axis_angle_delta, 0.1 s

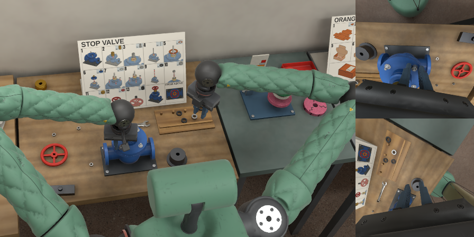R 578 -239 991, 0 0 -100, -83 -56 0, 23. L 543 61 927, 6 -2 -100, 28 96 0, 20. Base. Camera -459 309 2437, 56 -25 -79, -29 -95 10

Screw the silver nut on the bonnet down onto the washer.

right position: 0.0 0.0 0.0
left position: 0.0 -0.1 0.1; rotation: 0.00 0.00 1.00 23.0; gripper: 0.9
base: 0.0 0.0 0.0
